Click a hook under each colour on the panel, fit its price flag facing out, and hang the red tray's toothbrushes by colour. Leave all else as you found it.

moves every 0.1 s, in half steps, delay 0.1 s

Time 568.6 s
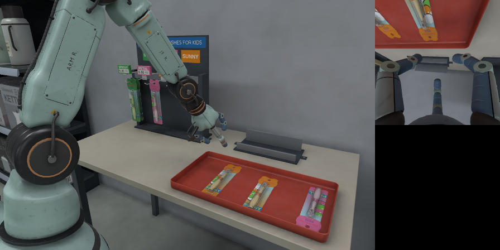C520 R530592458545583533468480593070t500457647i537521646m463521647e454474403

R594518410503560538500
R593516415500558535500
R592514419500558533500
R591512420500558533500
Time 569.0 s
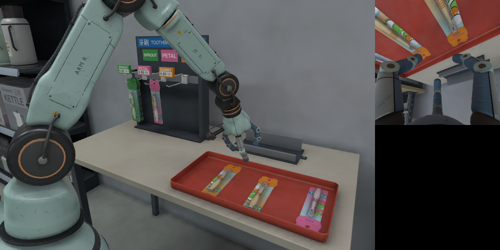C520 R552597436529594516524477594070t500457647i537521646m463521647e471482402

R590514418498558531500
R593514417498560528500
R592514419498558526500
R589514422497556524500
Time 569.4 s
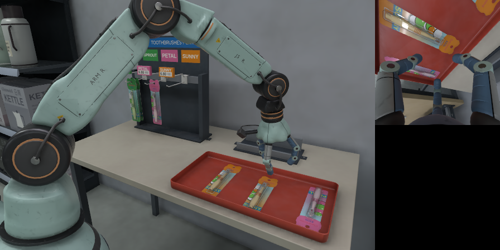C520 R569599420514599507562486577070t500457647i537521646m463521647e485491399

R582512426495552520500
R573510437493544513500
R555508453496532507500
R534506472497520503500
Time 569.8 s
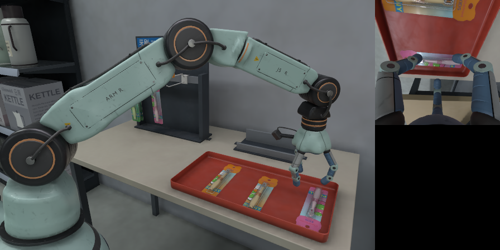C520 R586602405501600501587499550070t500457647i537521646m463521647e502509393

R516502485
R506500497500502500500
hold
hold
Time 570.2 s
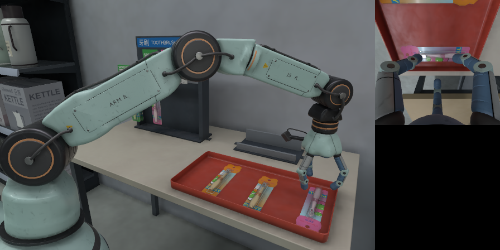C520 R589602402499600500590500544070t500457647i537521646m463521647e506515391

R499500501
hold
hold
hold
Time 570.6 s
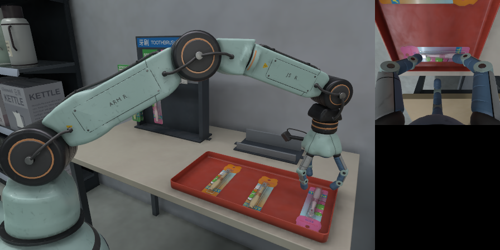C520 R589602402500600500590500544070t500457647i537521646m463521647e506515391

R500508500t500505500i496498500m504497500
R500518500
R500532500t500505500i496498500m504498500
R500544500t500505500i496498500m505498500
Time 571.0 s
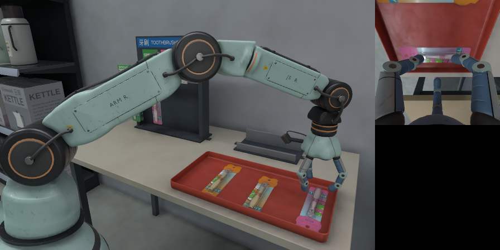C520 R589605402500600500590500544063t500461647i534520646m466519647e506515391

R500548500t500505500i496498500m505498500
R503544500t500505500i496498500m505497500
R501538499t500505500i496498500m505497500
R500532500t500505500i496498500m504497500
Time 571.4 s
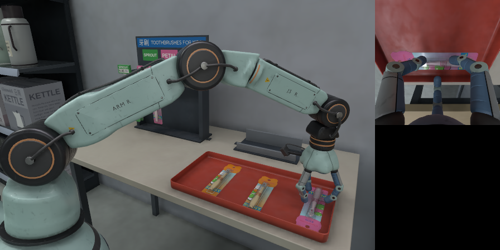C520 R589615402499600500590500544052t500467647i530517646m471517647e509520392

R500524500t500505500i496497500m505497500
R500514500t500505500i496497500m505497500
R500506500t500505500i496497500m504498500
Rt500505500i496498500m505498500
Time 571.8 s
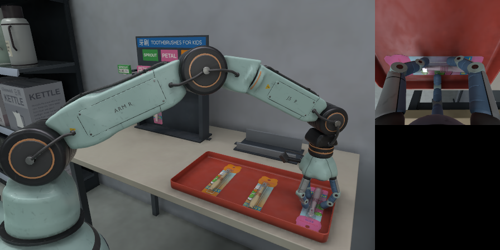C520 R589619402500600500590500544040t500473647i525514646m476514647e510522392

Rt500505500i496498500m505497500
Rt500505500i496498500
Rt500505500i496498500m505497500
Rt500501500i496498500m500500499
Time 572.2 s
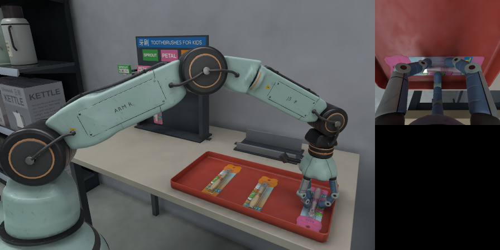C520 R589619402500600500590500544030t500478647i521512646m480512647e510522392

Ri496498500m500500499
Rt500499499i496497500
Ri495497500
Ri495497500
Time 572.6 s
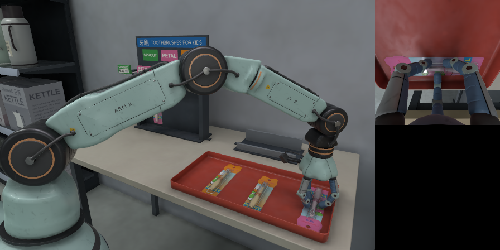C520 R589619402500600500590500544028t500478647i518510647m480512647e510522392

Ri497499500
Rt500503499i496498497m505497498
Rt500505499i495498497m507496498
Ri495498497
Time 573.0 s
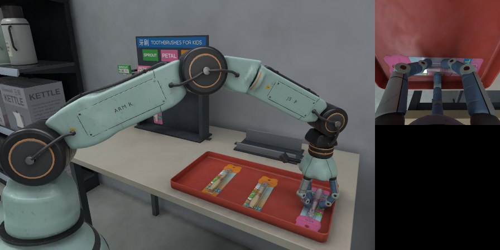C520 R589619402500600500590500544025t500479646i515507646m480512647e510522392

Rt500503499m506497498
hold
hold
R500492500
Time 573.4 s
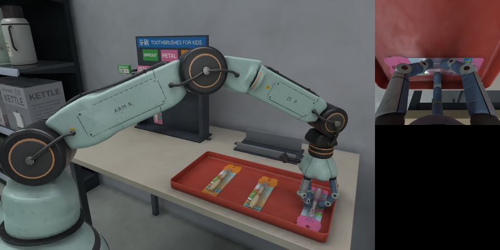C520 R589619402500600500590500544022t500481646i514506646m480511647e510522392

R500484500
R494472503501498499500
R486462509501494499500
R468458522501484496500
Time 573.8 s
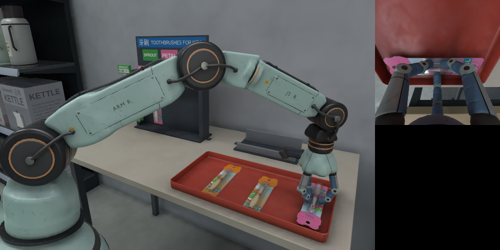C520 R588615402500600501589499545022t500481646i514506645m480511647e508520392

R450462539503476494500
R431464553504468490500
R416470561505460486500
R406474566505454483500
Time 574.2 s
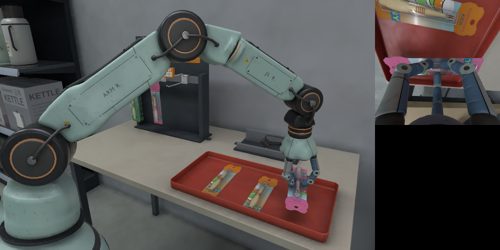C520 R576607412507600504578493562022t500481646i514506645m480511647e499505396

R406478566504454481500
R406480566503454479500
R406480566502452477500
R403482566501450476500
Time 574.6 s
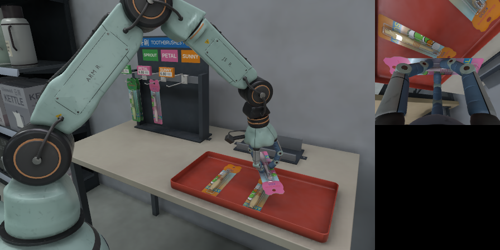C520 R556602427520597511549480585022t500481645i514506645m480511647e481488400

R406484563501452476500
R402486564499450475500
R403486563498450473500
R405486564498448470500
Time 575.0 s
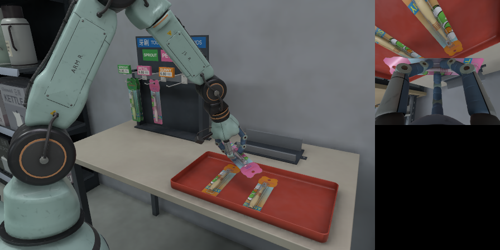C520 R536598441533592521509475596022t500482645i514506645m480511647e463477401

R405486564498448470500
R402488564497448468500
R402488567496448466500
R401486569497448465500
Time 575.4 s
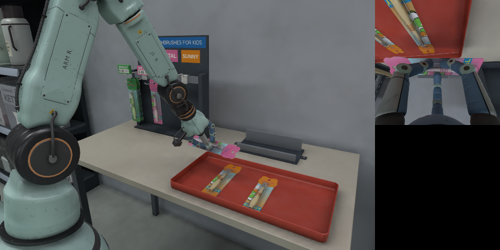C520 R515595455544583534466480592022t500482645i514506645m480511647e451472400

R403484569496446463500
R405486567497446462500
R403486569497448459500
R409486568497450456500
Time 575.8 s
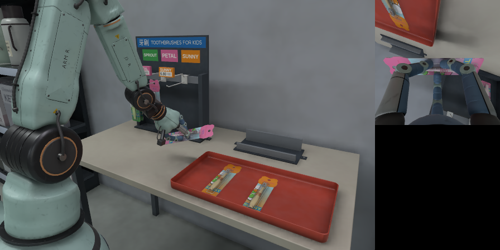C520 R495592470550571550430499571022t500482645i514506645m480511647e444471401

R408486570497450453500
R413486570498454452500
R413484572498458449500
R414484575499462445500
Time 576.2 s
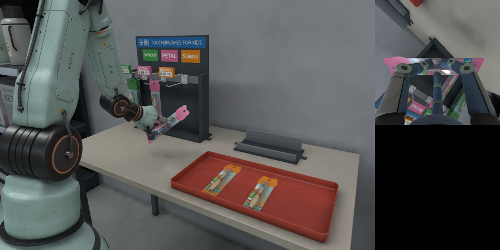C520 R475588486551554567414529542022t500482645i514506645m480511647e441473409

R416482578502464442500
R421480582506470438500
R425480583508478436500
R432482579511486439500
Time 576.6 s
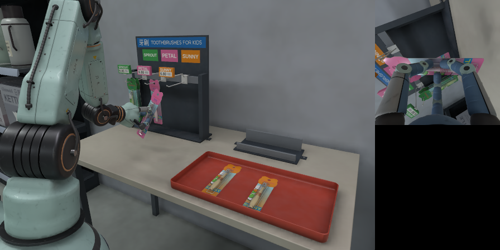C520 R457583503553529580428566523022t500482645i514506645m480511647e435481424

R445484571511494444500
R462488552510498460500
R476492535509500473500
R491496516505500486500
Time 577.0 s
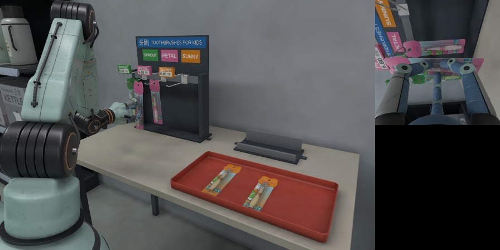C520 R447579517555504583455585526022t500482645i514506645m480511647e426493439

R497498506
hold
hold
R508498500501498501500
R517496502501496501500
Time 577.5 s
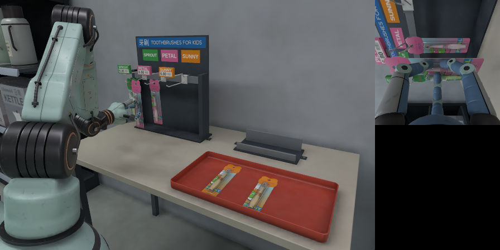C520 R446579519555501583458587527022t500482645i514506645m480511647e425496441

R528496505500496500500
R533496506500494500500
R530500509
R524502512500496500500
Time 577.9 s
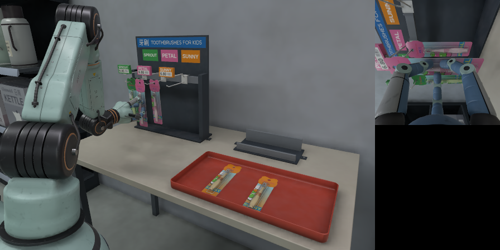C520 R451578520553501585457587526022t500482645i514506645m480511647e429495441

R518506516
R515508516
R512510519
R512510519
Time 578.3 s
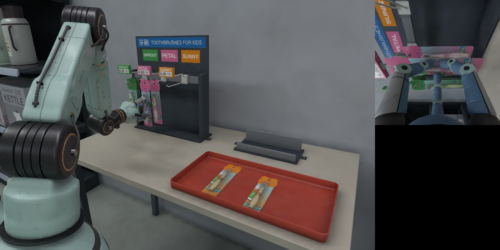C520 R455579523551501586457587525022t500482645i514506645m480511647e432496442

R513508518
R515506519
R512504519
R508502515
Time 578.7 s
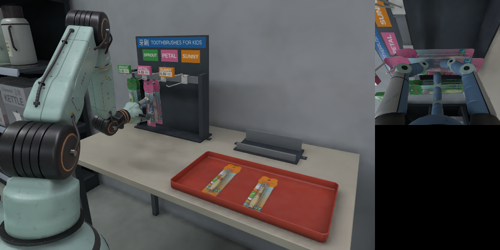C520 R458581527551501586457587525022t500482645i514506645m480511647e434499443

R504502507
hold
hold
hold
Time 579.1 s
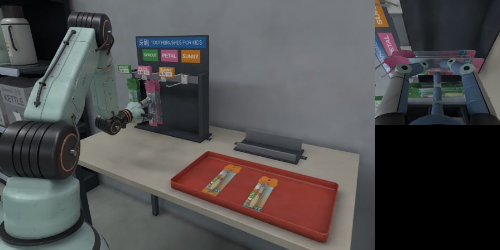C520 R459582529551501586457587525022t500482645i514506645m480511647e434500444

R500500500t500499500i499501499m503498498
R500502500t500490501i508507501m495503500
Rt500479501i519513501m486509500
Rt500478501i522514501m483510500
R500500497
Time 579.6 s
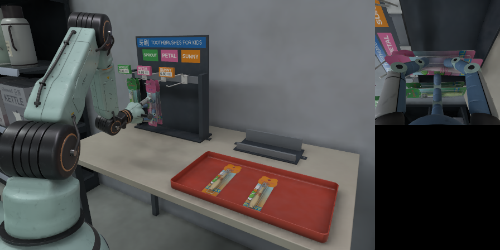C520 R459582529551501586457587525045t500468647i524514646m473516647e434500444

R496500493
R491500483501500501500
R489500471500500506500
R496502455498500517500
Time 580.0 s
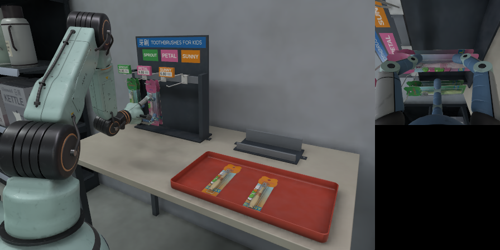C520 R458582526551501586456586525069t500457647i537521646m463521646e434499444

R507504446498502531500
R526508442499504548500
R543512442498508561500
R553512440498514569500
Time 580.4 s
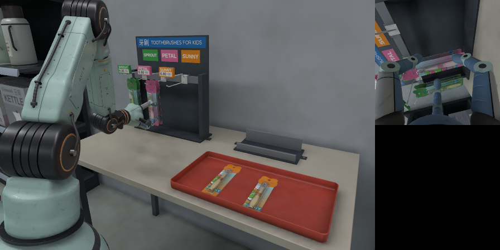C520 R461584514550516585434570526070t500457647i537521646m463521646e435492437

R555512441500520571500
R556512440501524569500
R556512443501528566500
R557512441502534565500
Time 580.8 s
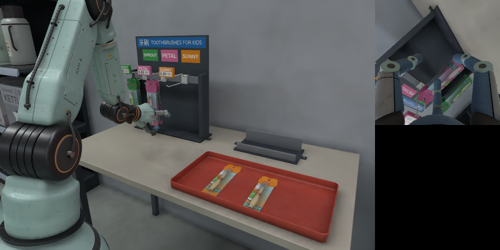C520 R473587501548542577412529539070t500457647i537521646m463521646e441481422

R555512441502538562500
R555512441504542561500
R555512444502544557500
R555514444502548557500
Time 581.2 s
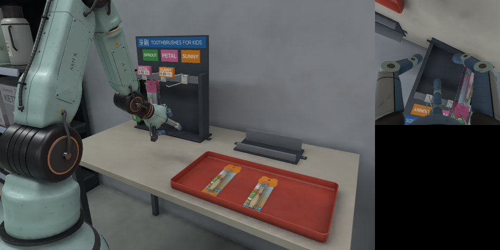C520 R485590488545561565424488564070t500457647i537521646m463521646e444475410

R556514443501550555500
R556512443500552552500
R555512444499556551500
R555514444497556547500
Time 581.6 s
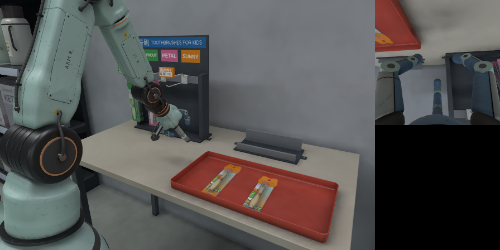C520 R497594475538578550463464586070t500457647i537521646m463521646e446472404

R555514447496556543500
R553516446494558541500
R555516444493560540500
R559516440490562537500
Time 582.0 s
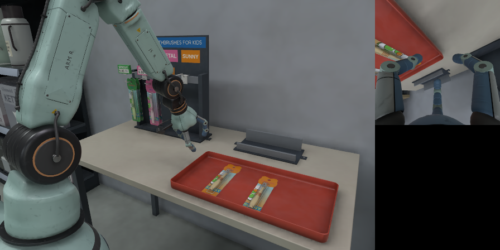C520 R508597463528590532516463591070t500457647i537521646m463521646e450473403

R555514444490562534500
R555514444487564534500
R552514447487562532500
R552514450485560527500
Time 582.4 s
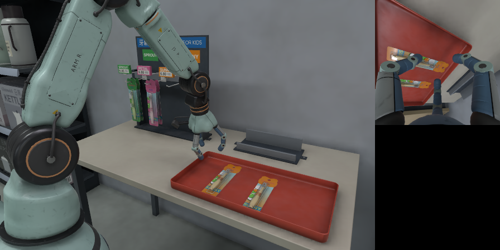C520 R519600450514598514564480574070t500457647i537521646m463521646e458476405

R545512457484554523500
R534510466486542517500
R520506478492526509500
R510504490496514504500
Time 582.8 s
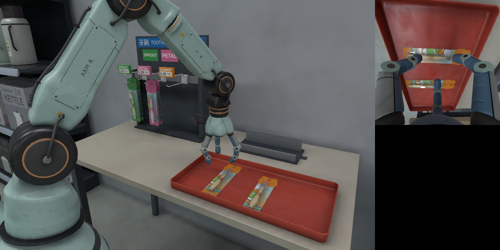C520 R527602441501600502588498548070t500457647i537521646m463521646e468482407

R503502497
hold
hold
R500508500t500505500i496498500m504498500
R500518500
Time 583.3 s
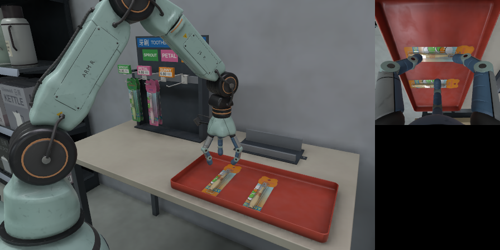C520 R528603440500600500590500544070t500457647i537521646m463521646e470483407

R500532500t500505500i496498500m504498500
R500542500t500505500i496498500m504498500
R500544500499500499500t500506500i496498500m504498500
R500542500t500506500i496498500m504498500
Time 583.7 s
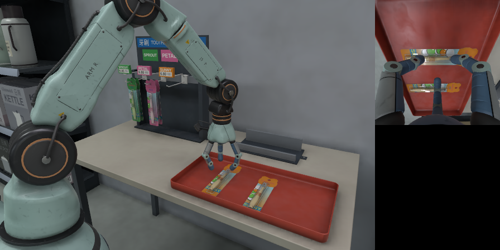C520 R528609440500600500590500544060t500463647i533519646m467519646e473486409

R500538500t500506500i496498500m504498500
R500532500t500506500i496498500m504498500
R500522500t500506500i496498500m504498500
R500514500t500506500i496498500m504497500
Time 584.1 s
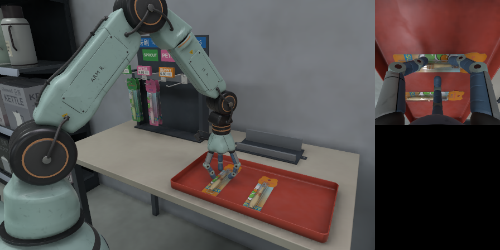C520 R528617440500600500590500544048t500471647i528517646m471517646e476490412

Rt500506500i496498500m504497500
R500502500t500506500i497498500m504497500
Rt500506500i497497500m504498500
Rt500506500i497497500m504498500
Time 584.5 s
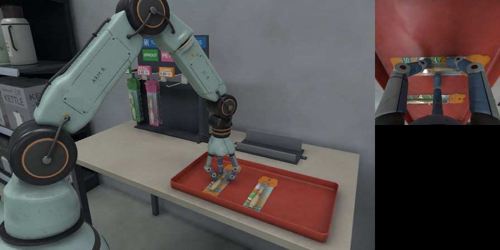C520 R528619440501600500590500544036t500478647i524514646m476514646e477491412

Rt500506500i496498500m504498500
Rt500506500i496498500m504498500
Rt500500499i496498500m499500500
R500500500t500499499i496498500
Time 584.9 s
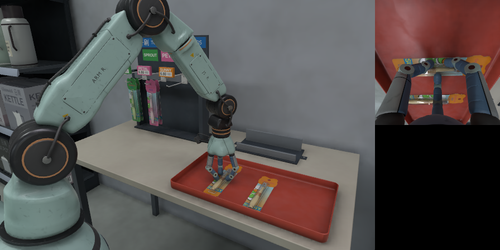C520 R528619440501600500590500544027t500484647i520512646m479513647e477491412

Ri496498500
Ri496498500
Ri496498500
Ri496498500
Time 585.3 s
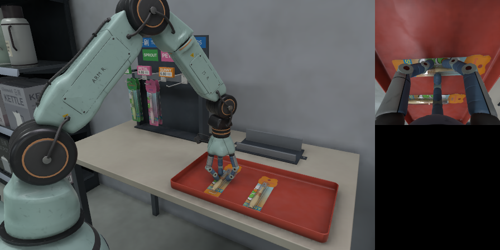C520 R528619440501600500590500544026t500483646i516509646m477513647e477491412

Ri496497500m501500500
Ri496497500
Ri495497500
Ri495498499
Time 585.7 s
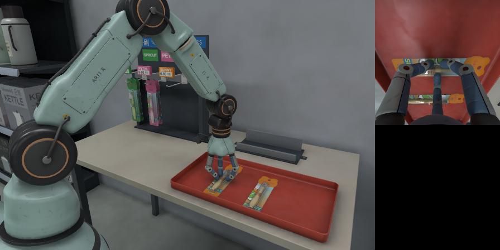C520 R528619440501600500590500544023t500483646i513507647m477513647e477491412

Rt500502499i496499498m504498498
Rt500504498i494498496m507496497
Ri495498497
hold
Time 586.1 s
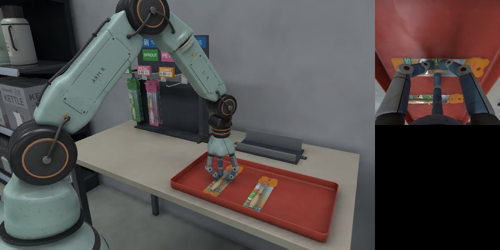C520 R528619440501600500590500544019t500484646i510505646m477512646e477491412

R500498500
R500492500
R499482501
R496468504503500497500
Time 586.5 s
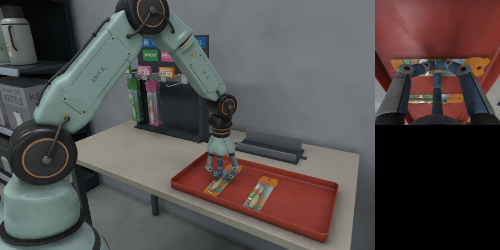C520 R528619440501600500590500544017t500486645i510504646m478512646e477491412

R490456510507500493500
R480442525515500481500
R467434541524502468500
R454432555537504458500t500501500
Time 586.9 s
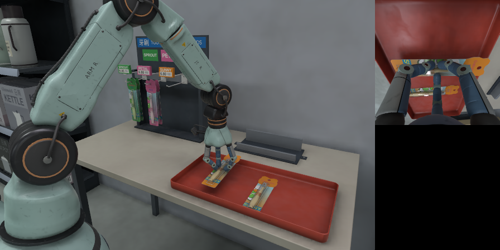C520 R526609444508600506589490544017t500486645i510504646m478512646e469484408

R446436567544502453500
R445442571548500454500
R443448578551500457500
R438456581551498463500
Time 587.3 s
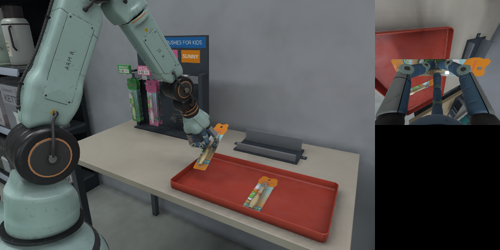C520 R516595458540585534580449533017t500486645i510504646m478512646e451473401

R432464582551496466500
R431472577550494470500
R426478573549492471500
R419482572549488474500i496500498
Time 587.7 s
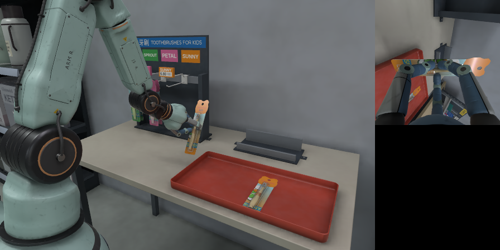C520 R503586476558554561562422510017t500486645i510503645m478512646e447473405

R415484568547488476500
R416486564546488480500
R427488558542488482500
R446492546532490486500
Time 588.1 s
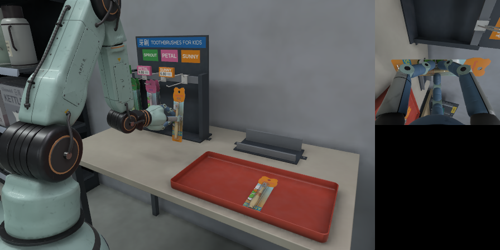C520 R485580491559520578548413486017t500486645i509503645m478512646e447483423

R466498531521492492500
R485500516510496495500
R496502504503498497500
hold
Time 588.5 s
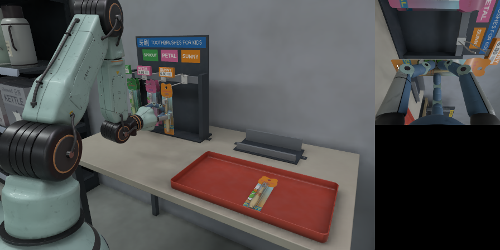C520 R477578498556502583542413473017t500486645i509503645m478512646e445491434

Ri497501499
R500500503
R497498509
R494496519501502501500t500501499
